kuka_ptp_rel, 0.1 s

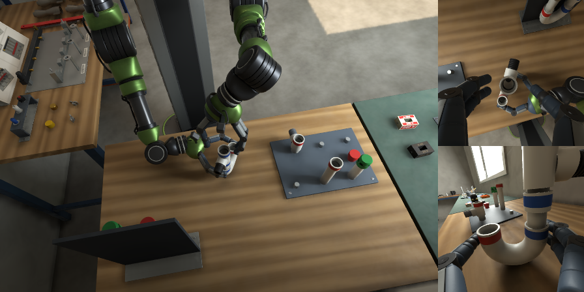R joints 3 9 40 87 -87 -36, 518 -30 51, 69 71 -11, 72 -70 -1, 97, tips 0 -54 145, 12 60 146, -12 59 146. L joints -21 16 91 44 -95 81, 546 -56 193, 26 -19 -95, -53 -84 3, 65, tips 0 42 146, 12 -40 147, -12 -41 147. Torso joints 775. Base. Camera 890 -160 810, -48 13 -87, 38 92 -7

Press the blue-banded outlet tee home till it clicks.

R: PTP_REL {A1 0.00, A2 -0.03, A3 0.06, A4 0.00, A5 0.00, A6 0.02}
R: GRIP(81.8)
L: PTP_REL {A1 -1.18, A2 1.94, A3 -2.29, A4 -0.38, A5 -1.42, A6 2.97}
L: GRIP(65.7)
